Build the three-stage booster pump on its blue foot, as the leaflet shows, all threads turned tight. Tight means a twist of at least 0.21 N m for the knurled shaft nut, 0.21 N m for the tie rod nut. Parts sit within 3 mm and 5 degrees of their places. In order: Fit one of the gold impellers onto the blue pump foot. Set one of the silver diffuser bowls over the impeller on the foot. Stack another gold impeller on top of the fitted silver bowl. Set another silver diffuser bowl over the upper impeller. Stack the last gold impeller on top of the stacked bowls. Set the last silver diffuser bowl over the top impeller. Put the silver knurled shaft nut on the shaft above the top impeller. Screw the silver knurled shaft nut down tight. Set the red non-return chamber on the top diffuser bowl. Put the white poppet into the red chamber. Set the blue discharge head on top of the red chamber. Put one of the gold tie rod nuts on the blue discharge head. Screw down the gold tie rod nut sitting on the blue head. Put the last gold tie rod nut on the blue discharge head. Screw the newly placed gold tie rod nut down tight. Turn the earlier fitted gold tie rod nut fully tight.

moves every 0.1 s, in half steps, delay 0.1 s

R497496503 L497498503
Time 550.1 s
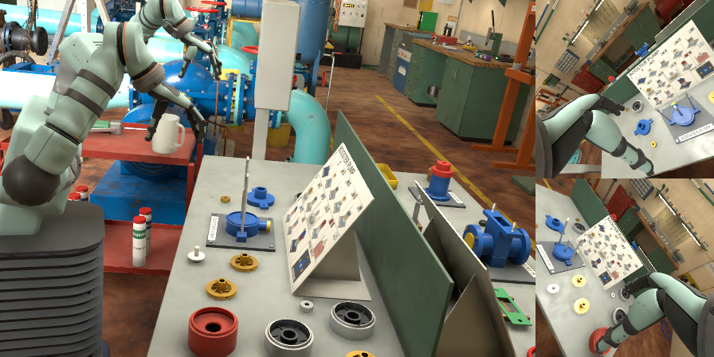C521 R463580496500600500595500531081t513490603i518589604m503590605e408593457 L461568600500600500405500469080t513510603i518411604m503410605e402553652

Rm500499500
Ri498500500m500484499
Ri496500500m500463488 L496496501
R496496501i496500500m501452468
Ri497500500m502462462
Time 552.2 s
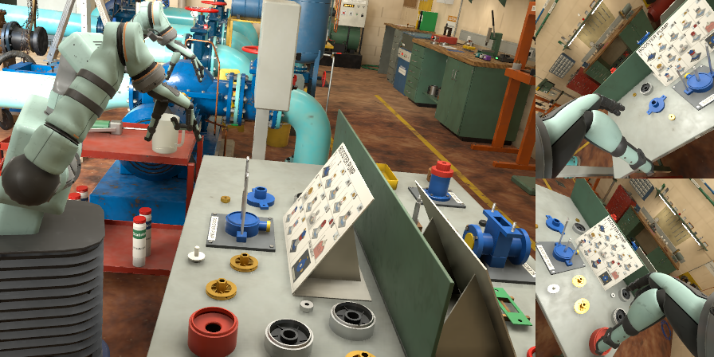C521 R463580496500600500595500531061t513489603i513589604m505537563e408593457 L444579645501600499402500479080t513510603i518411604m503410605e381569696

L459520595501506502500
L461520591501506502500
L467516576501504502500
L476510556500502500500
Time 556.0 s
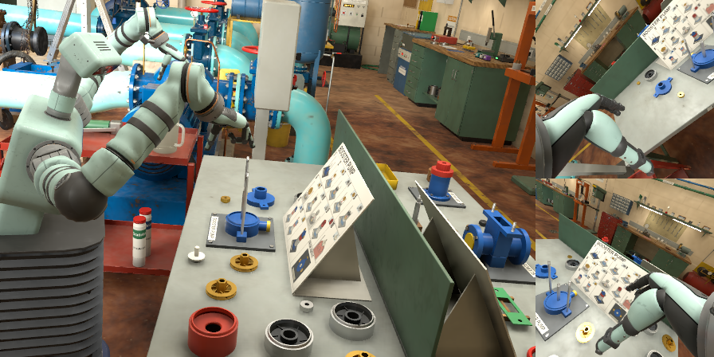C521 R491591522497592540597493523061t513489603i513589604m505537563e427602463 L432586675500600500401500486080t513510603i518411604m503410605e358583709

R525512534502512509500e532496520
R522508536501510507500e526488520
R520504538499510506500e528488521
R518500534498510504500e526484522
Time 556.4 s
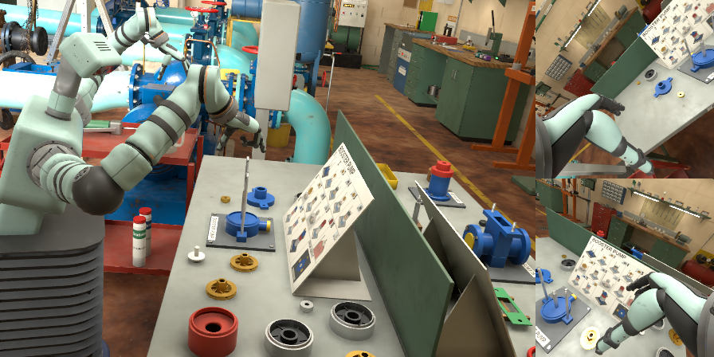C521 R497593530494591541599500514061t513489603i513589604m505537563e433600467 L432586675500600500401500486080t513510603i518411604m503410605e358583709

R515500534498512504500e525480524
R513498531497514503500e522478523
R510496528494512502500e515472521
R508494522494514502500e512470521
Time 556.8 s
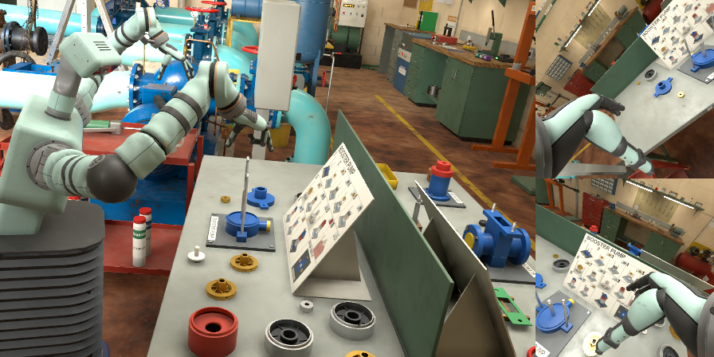C521 R501594537495592539600504505061t513489603i513589604m505537563e438595471 L432586675500600500401500486080t513510603i518411604m503410605e358583709

R505492519493514501500e511474520
R504492515492514499500e508472519
R503490510493514498500e504470517
R502488506493514498500e503474516
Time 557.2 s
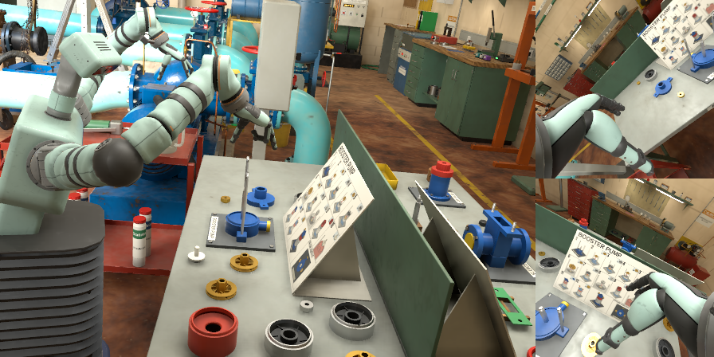C521 R503593541498594534600505494061t513489603i513589604m505537563e440589475 L432586675500600500401500486080t513510603i518411604m503410605e358583709

R501488504493514498500e501476514
R501488502495512497500e499478511
R500488500495512497500e498480510
R499490498496510498500e499484508
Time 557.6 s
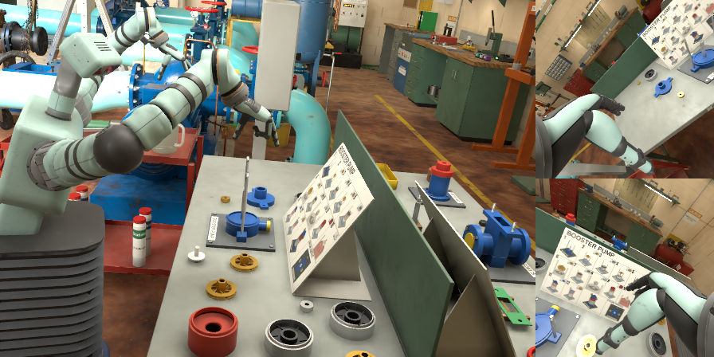C521 R504591541503595530599502483061t513489603i513589604m505537563e439583478 L432586675500600500401500486080t513510603i518411604m503410605e358583709

R497490497497508497500e498486507
R499492496497506497500e498490504
R499494496499504498500e501494504
R499494498
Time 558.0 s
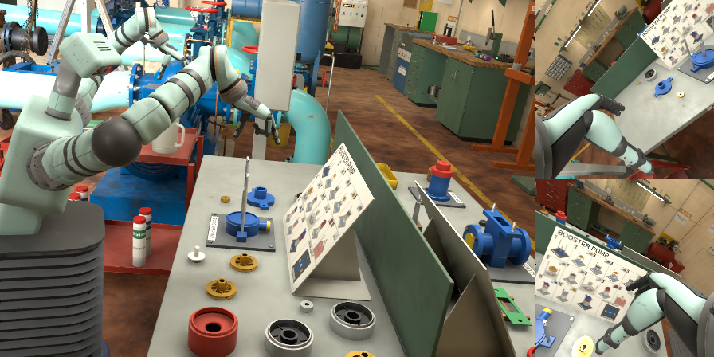C521 R504590541506596527597500478061t513489603i513589604m505537563e438580479 L432586675500600500401500486080t513510603i518411604m503410605e358583709

hold
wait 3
R496496498
R495494497
hold
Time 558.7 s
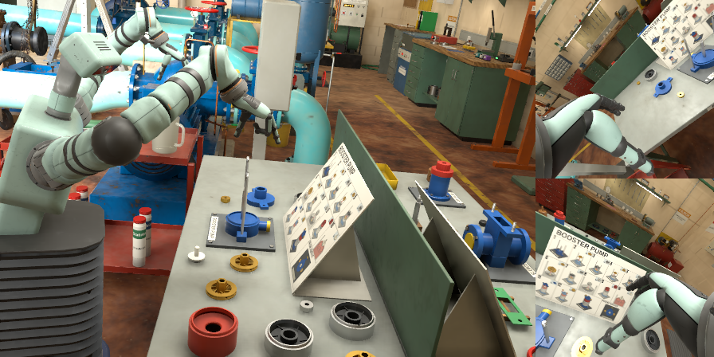C521 R504589541506596527597500477061t513489603i513589604m505537563e438580479 L432586675500600500401500486080t513510603i518411604m503410605e358583709

R497496500
hold
hold
R497520500t500505501i499496501
R497546500t500510501i499490501
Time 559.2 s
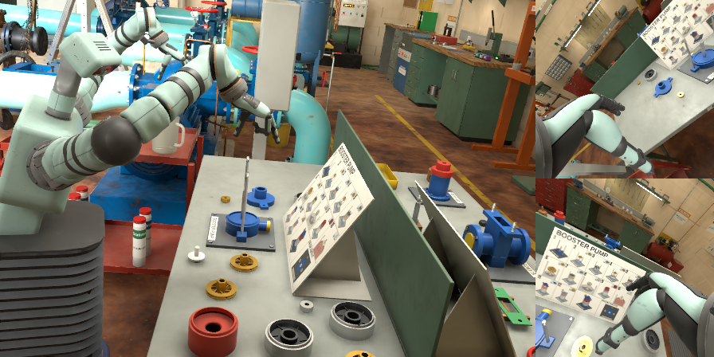C521 R504590541506596527597500477061t513489603i513589604m505537563e438580479 L432586675500600500401500486080t513510603i518411604m503410605e358583709

R496572498500502500500t500511501i500489501
R497590497t500513500i500487500
R499598498t500512500i500488500
R497600500t500512500i500487500
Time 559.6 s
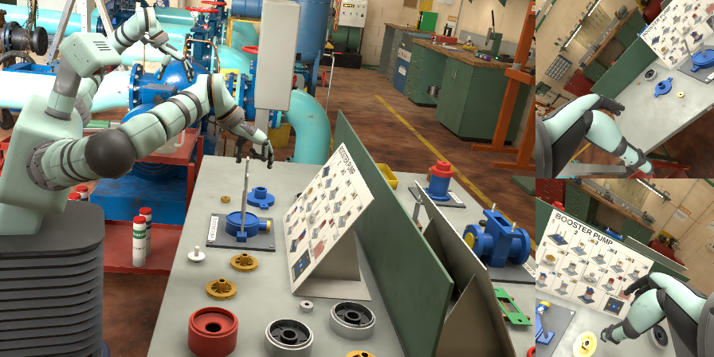C521 R504608540507596527597500476040t513503605i513575605m505537563e436584475 L432586675500600500401500486080t513510603i518411604m503410605e358583709

R496600498t500505500i500495500
R496600498t501518498i502483498m500500498
R497602497t500503500i500497500m500500499
R499600498t500502500
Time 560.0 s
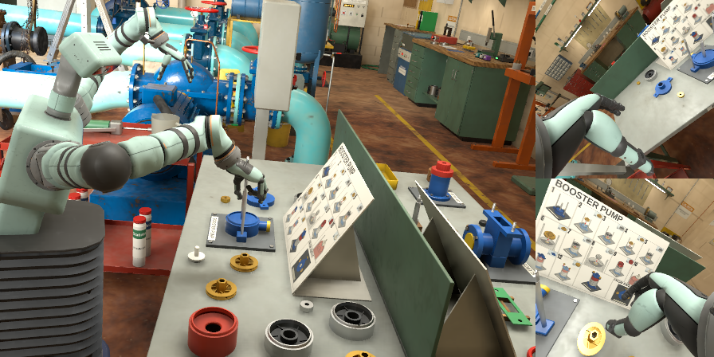C521 R504628540506596527597500476026t513512604i513565605m505537562e435590471 L432586675500600500401500486080t513510603i518411604m503410605e358583709

R497596500t499497501m500500501e514510507
R497588500499500498500e518512509
R497566500
R496544498
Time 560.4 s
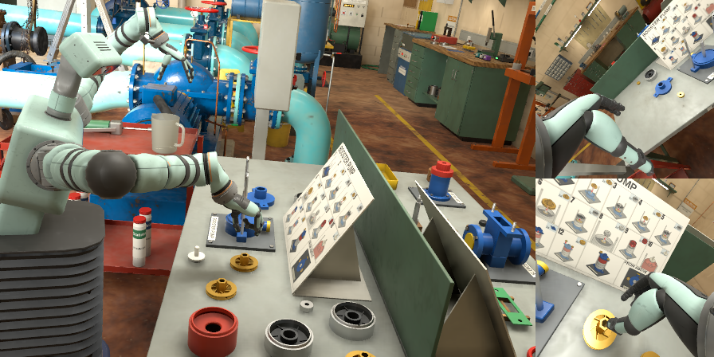C521 R504652540507596526597500477022t513515605i513563605m505537562e438593472 L432586675500600500401500486080t513510603i518411604m503410605e358583709

R496520498
hold
hold
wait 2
R500520500501502502500
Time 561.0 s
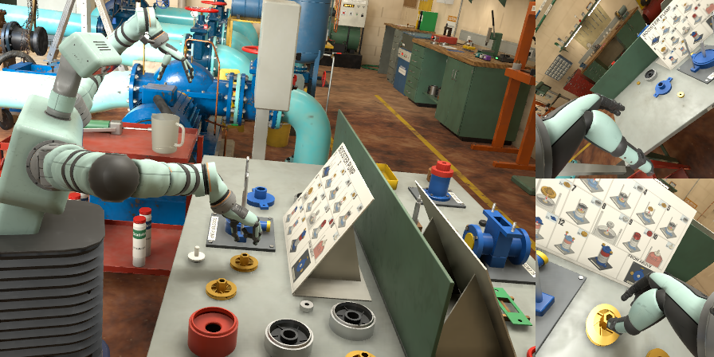C521 R503657540507596526597500477022t512515605i513563605m505537562e439595472 L432586675500600500401500486080t513510603i518411604m503410605e358583709

R498542501501504502500
R497544500500504500500
R497536500
R497526500
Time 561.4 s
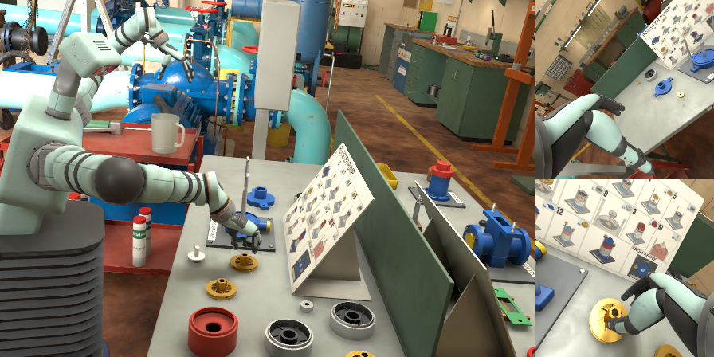C521 R503664540507596527597500474022t512515605i513563605m505537562e441597473 L432587675500600500401500486080t513510603i518411604m503410605e358583709

R497518500
hold
R499500498
hold
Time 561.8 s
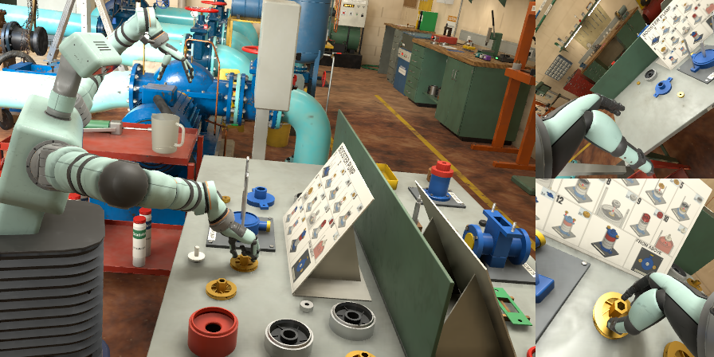C521 R503669540507596527597500474022t512515605i513563605m505537562e443599474 L432586675500600500401500486080t513510603i518411604m503410605e358583709

hold
Rt500505500i500498500
Rt500507500i500495500
Rt500507500
Rt500506500i500495500
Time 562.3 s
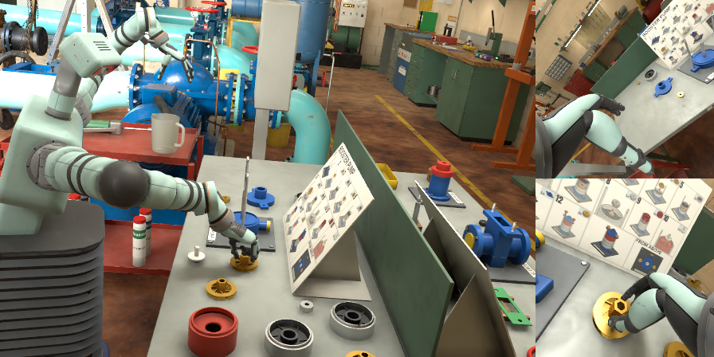C521 R503669540507596527597500474016t513520605i513561605m505537562e443599474 L432586675500600500401500486080t513510603i518411604m503410605e358583709

Rt500505500i500495500
Rt500505500i500495500
Rt500501499i500495500
Rt500502499i500499500
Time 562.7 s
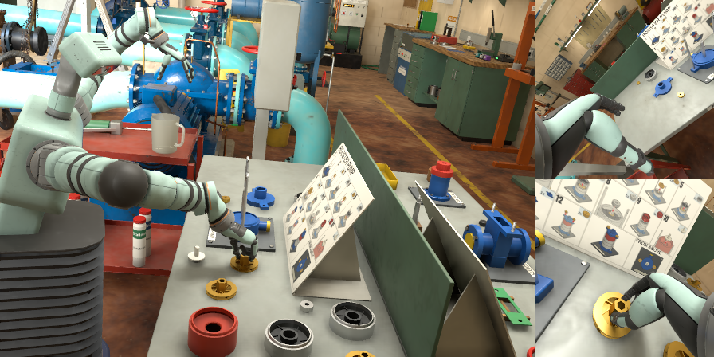C521 R503669540507596527597500474009t513525605i513556606m505537562e443599474 L432586675500600500401500486080t513510603i518411604m503410605e358583709

Rt501508498i501494498m500500499
Rt502515496i502488496m500500497
Rt501518494i502485494
Rt501517494i502485495m500500497
Rm500500497
Rt502516495
Rm500500497
